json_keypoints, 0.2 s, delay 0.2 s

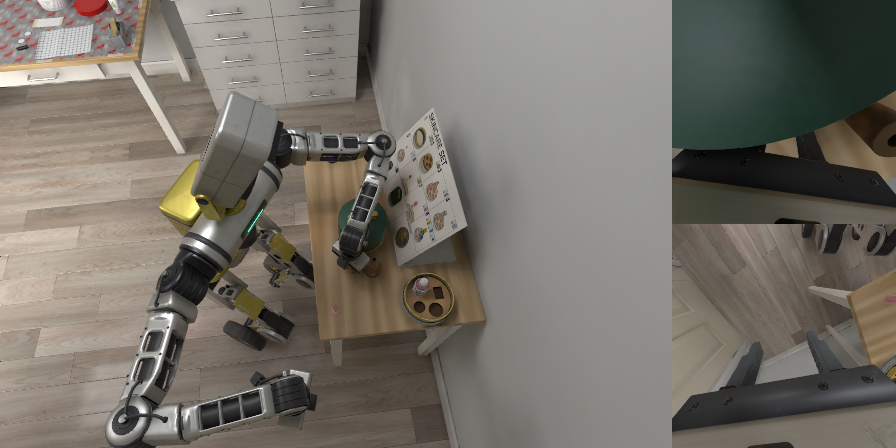R 401 -320 191, 0 0 -100, -26 97 0, 62. L 338 101 13, -1 0 -100, 96 -28 -1, 33. Base. Camera 508 -326 1200, -21 41 -89, 90 44 -1
{"right": {"points": [400.8, -319.7, 310.8, 411.7, -359.4, 190.9, 390.4, -280.3, 190.7]}, "left": {"points": [338.7, 100.9, 132.7, 362.9, 93.6, 12.5, 312.5, 108.3, 13.0]}, "base": [0.0, 0.0, 0.000]}

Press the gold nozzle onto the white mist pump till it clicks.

{"right": {"points": [400.7, -319.7, 310.5, 411.6, -359.4, 190.6, 390.3, -280.3, 190.5]}, "left": {"points": [338.5, 101.0, 166.6, 362.9, 93.6, 46.4, 312.4, 108.3, 46.8]}}
